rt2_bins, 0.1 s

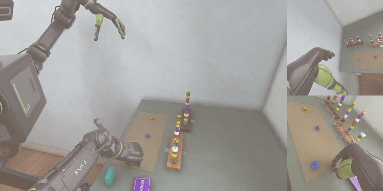R 433 -189 25, -4 17 -98, 99 17 -1, 2, tips 15 35 125, 16 59 126, 7 44 70, -10 41 62, -21 40 56. L 425 141 438, 0 0 -100, -100 0 0, 96, tips 15 12 123, 21 -106 124, 4 -106 125, -13 -107 122, -28 -104 102. Base. Camera 393 -632 544, 19 86 -47, 97 -24 -4

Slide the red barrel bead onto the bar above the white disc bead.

0 135 127 144 128 128 128 255 128 128 128 128 128 128 128 128 128 128 128 128 128 128 128 128 128 128 128 128 128 0 128 128 128 128 128 128 128 128 128 128 128 128 128 128 128 128 128 128
